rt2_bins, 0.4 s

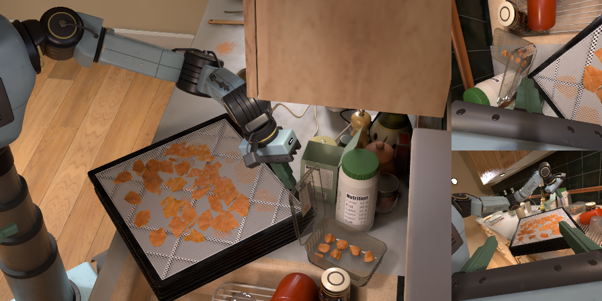R 360 -59 279, -7 99 -7, 99 6 -10, 110. L 553 479 180, 37 24 -90, -78 -44 -44, 0. Camera 1372 -139 1291, -62 36 -70, 54 84 -5

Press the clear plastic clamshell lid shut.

0 128 128 128 128 128 128 0 167 145 133 135 113 124 255
